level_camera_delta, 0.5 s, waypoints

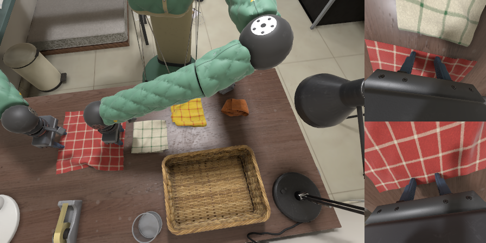R -510 726 233, 0 100 0, 8 0 -100, 48. L -267 726 247, 0 100 0, 5 0 -100, 48. Base. Camera 740, -1 92 40, 100 1 0

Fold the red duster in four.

R500501500500500500487 L500501501500500500487
